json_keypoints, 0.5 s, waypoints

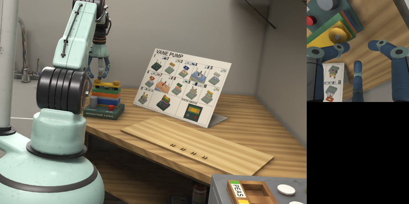R 486 400 152, 0 0 -100, 56 83 0, 41, tips 0 -26 145, 26 15 147, -26 15 146. Base. Camera -626 -762 558, 76 57 -31, 62 -78 7
{"arm": {"points": [486.0, 400.3, 272.3, 468.7, 374.4, 152.4, 502.7, 425.1, 152.2], "thumb": [0.0, -25.5, 145.0], "index": [26.1, 14.8, 147.0], "middle": [-26.0, 14.9, 146.4]}, "base": [0.0, 0.0, 0.000]}

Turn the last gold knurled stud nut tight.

{"arm": {"points": [452.8, 370.5, 270.4, 435.2, 343.8, 150.5, 470.3, 396.7, 150.4], "thumb": [0.0, -30.0, 146.2], "middle": [-26.3, 15.4, 146.3]}, "base": [0.0, -0.4, 0.000]}
